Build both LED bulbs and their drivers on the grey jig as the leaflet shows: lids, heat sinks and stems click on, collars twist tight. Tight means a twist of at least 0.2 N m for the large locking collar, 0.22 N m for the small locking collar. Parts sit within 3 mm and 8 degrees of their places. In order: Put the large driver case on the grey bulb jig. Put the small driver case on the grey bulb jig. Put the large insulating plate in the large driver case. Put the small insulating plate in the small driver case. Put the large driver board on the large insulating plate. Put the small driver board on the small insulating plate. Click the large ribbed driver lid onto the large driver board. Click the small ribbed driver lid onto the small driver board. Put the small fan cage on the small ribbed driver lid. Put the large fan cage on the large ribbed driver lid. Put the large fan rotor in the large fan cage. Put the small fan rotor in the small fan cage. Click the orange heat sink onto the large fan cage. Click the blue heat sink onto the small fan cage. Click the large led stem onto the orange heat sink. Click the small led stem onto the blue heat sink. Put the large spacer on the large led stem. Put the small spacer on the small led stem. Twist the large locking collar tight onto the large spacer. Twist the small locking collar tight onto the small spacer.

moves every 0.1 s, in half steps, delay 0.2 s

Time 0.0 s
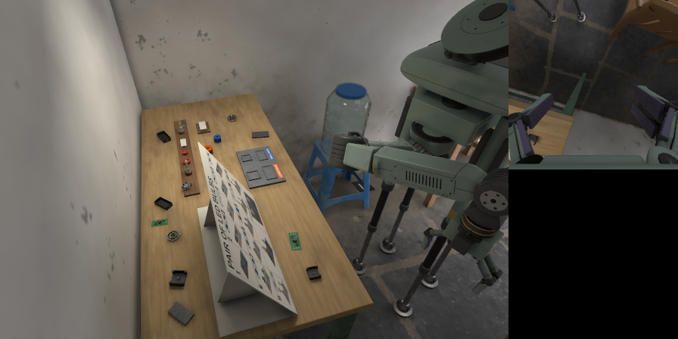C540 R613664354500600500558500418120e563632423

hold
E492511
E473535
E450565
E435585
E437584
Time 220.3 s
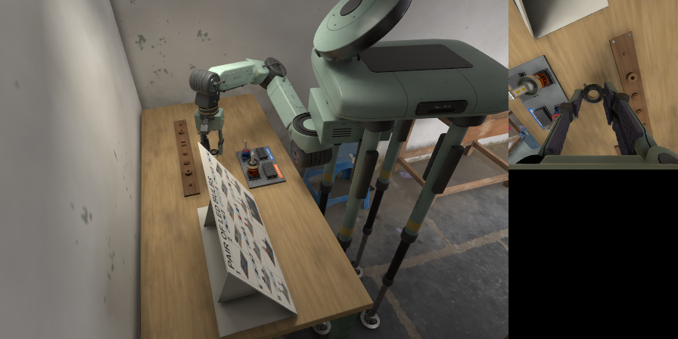C540 R465660469499600500400499508035e517626539

R584492563502486498500e630500506
R567498546500490498500e611492493
R540506527500494498500e579484487
R519514511e543488489
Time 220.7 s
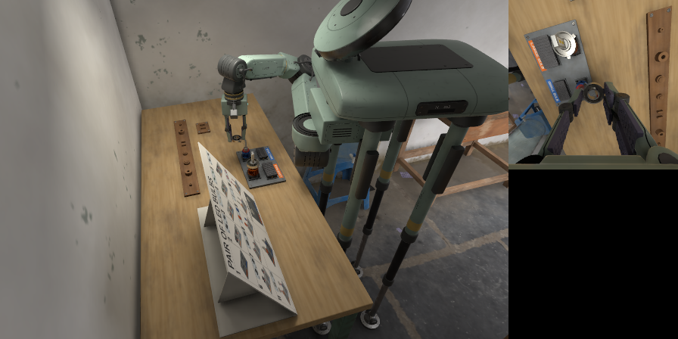C540 R484657485499600500400499497035e547626543

R504514504e516494495
R500508500
R500504500
hold
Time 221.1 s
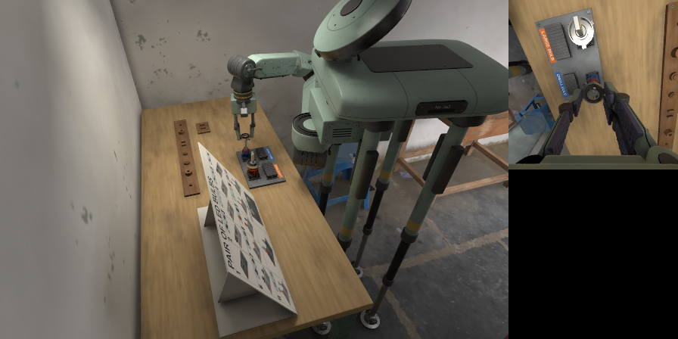C540 R489659489500600500400500494035e559624541

hold
hold
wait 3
R500520502
R500542502
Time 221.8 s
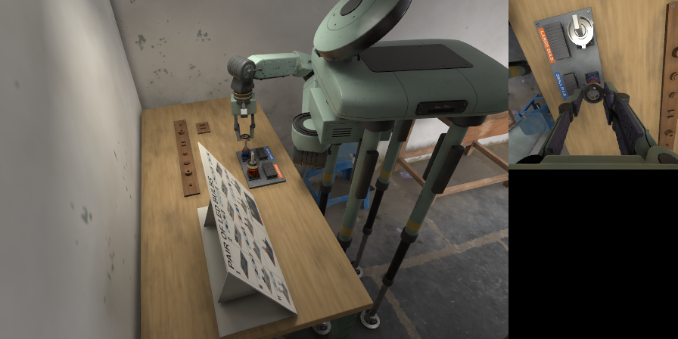C540 R489660489500600500400500494035e559624541

R500554502
R500552500
R500538500500500500500
R500522500
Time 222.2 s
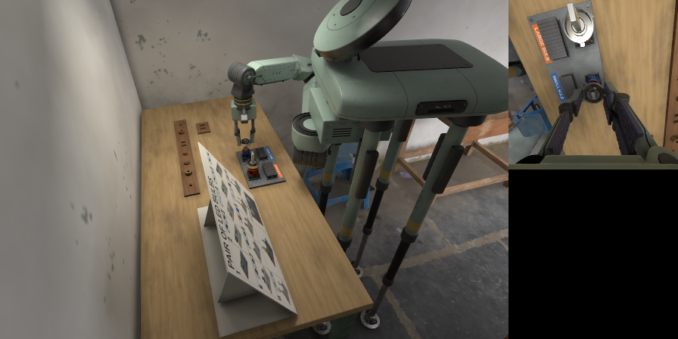C540 R489665489500600500400500494035e559628543

R500510500
R500506500
hold
hold
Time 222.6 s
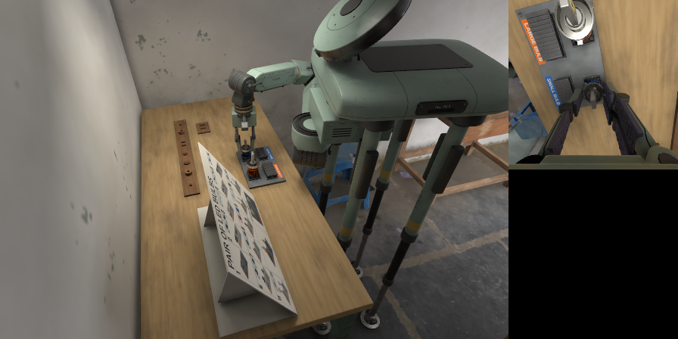C540 R489672489500600500400500494035e559630544

R500502500500518500500
R500504500500538500500e519472487
R502504500500556500500
R502504500500566500500
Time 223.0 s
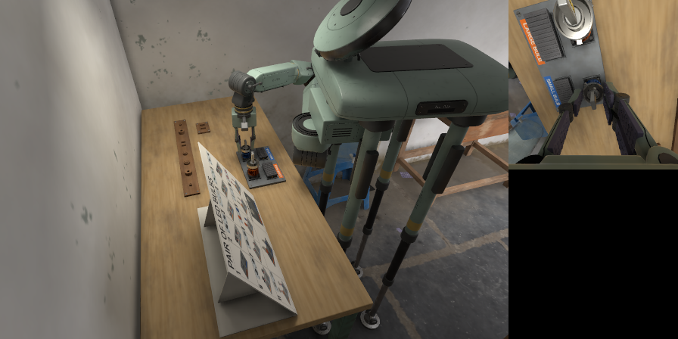C540 R489673489500600500400500498035e560630543

R502504500500574500500e517472485
R500502500500576500500e506488494
R500504500500576500500e496504502
R500504498500576500500e500498498
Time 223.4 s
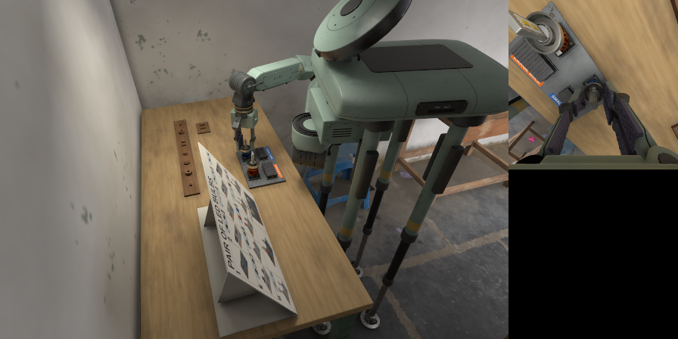C540 R490673489500600500406500535035e564623540

R502502498500576500500e498502500
R502502498500574500500e502494496
R500502498500566500500e498502502
R500502498498558498500e498502502
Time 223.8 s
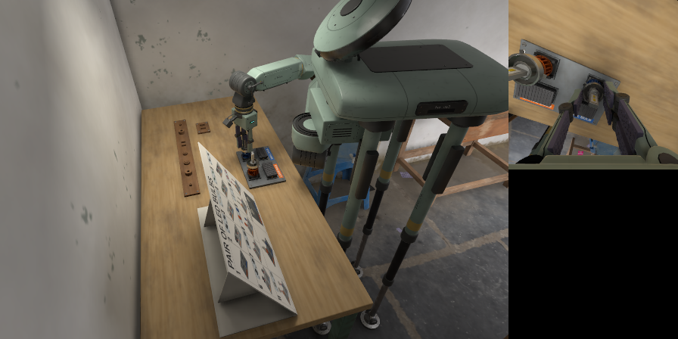C540 R490673489499600500443499582035e564622540

R500502498498548498500e494510506
R500502498498540500500e494512506
R500502498500532500500
R500502498500522500500
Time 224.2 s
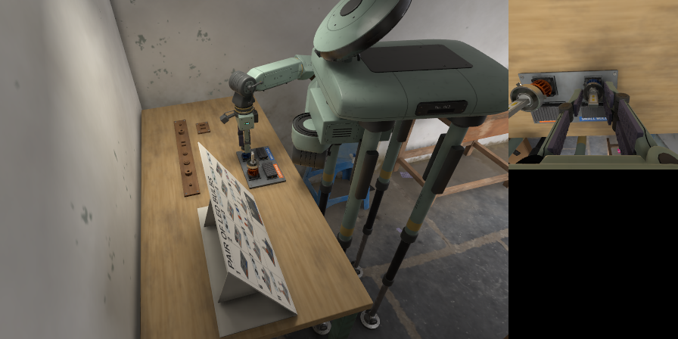C540 R490673489500600500477500597035e564623540

R500502498498512500500
R500502498498506500500
hold
hold
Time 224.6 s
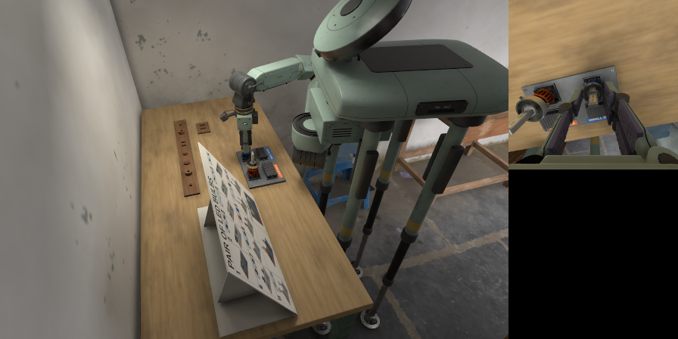C540 R490673489500600501497499600035e564622540

R500502498498506500500
R500502498498512500500
hold
hold
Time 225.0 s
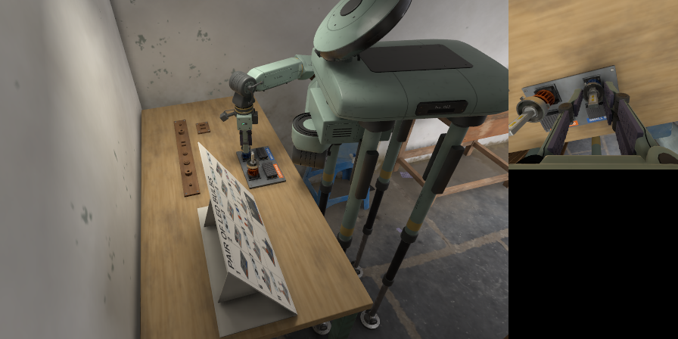C540 R490673489500600501499499600035e564622540

hold
hold
R500500498500502498510
hold
R500500498498502500500
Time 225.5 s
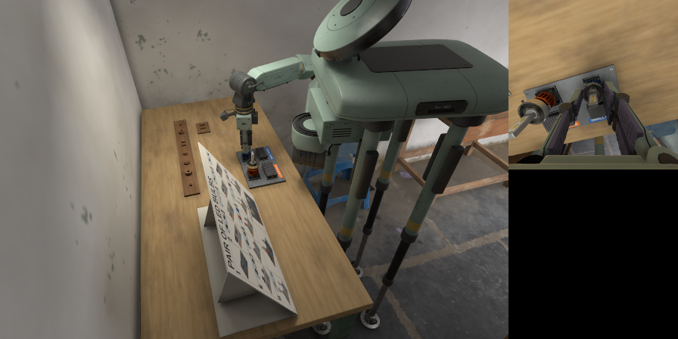C540 R490673489499600500502500600035e564622539

hold
hold
hold
R500478500e496500502
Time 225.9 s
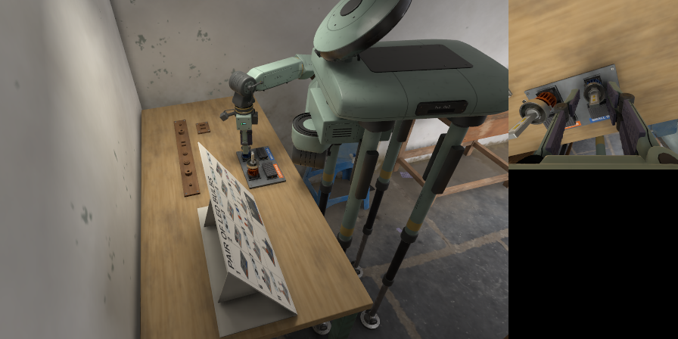C540 R490673489500600500503500600045e564621539

R500454500e484508507
R500418500e476502506
R500398500e470492502
R500396500e466486500
